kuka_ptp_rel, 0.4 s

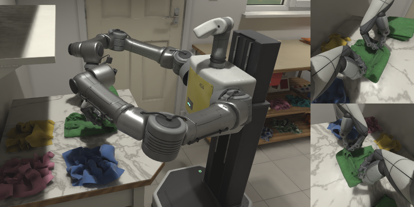R joints 84 63 -66 100 -75 73 -153, 533 -112 872, -41 5 -91, 77 55 -32, 0, tips 18 47 132, 24 62 134, 7 62 134, -12 59 132. L joints 89 49 -68 94 -79 73 -145, 540 6 873, -40 -5 -91, -77 56 31, 0, tips 19 -49 132, 25 -58 135, 6 -61 135, -12 -55 131. Torso joints 478. Base. Camera 656 927 1457, -30 -82 -49, -95 31 5

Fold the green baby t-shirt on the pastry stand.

R: PTP_REL {A1 0.21, A2 -2.39, A3 -0.69, A4 -5.88, A5 1.81, A6 2.68, A7 -2.05}
L: PTP_REL {A1 0.01, A2 -2.38, A3 -0.50, A4 -6.49, A5 2.34, A6 2.57, A7 -2.52}
